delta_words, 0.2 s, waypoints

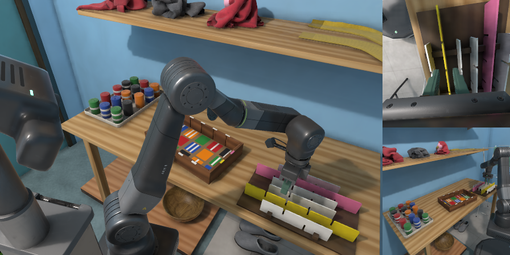R 316 648 548, 0 100 1, 56 0 83, 26. Base. Camera 768, 0 60 80, 100 -1 0

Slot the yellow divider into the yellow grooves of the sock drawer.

R right 33 down 12 near 21 tipnear 1 ccw 2 B500500500
